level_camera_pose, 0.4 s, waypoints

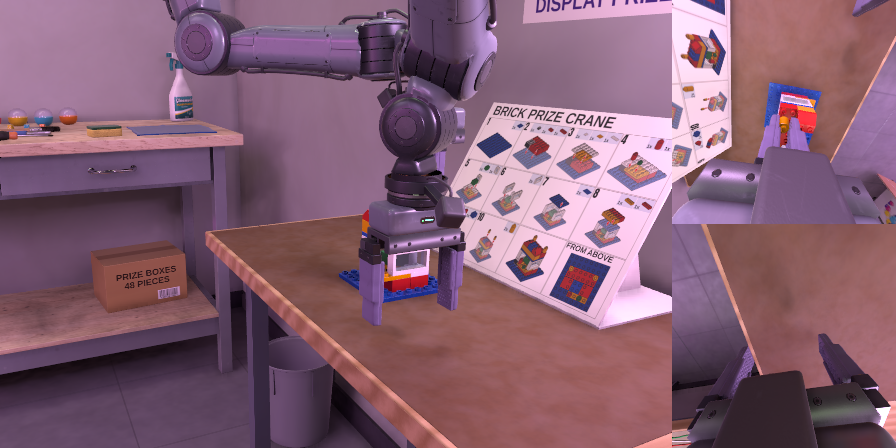R 90 271 672, 0 100 0, 90 0 45, 94. L 133 181 885, 0 100 0, -90 0 -44, 14. Base. Camera 332, 0 25 97, 100 -1 0
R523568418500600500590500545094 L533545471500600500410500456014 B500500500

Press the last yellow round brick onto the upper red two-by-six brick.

L533548471500600500410500456008
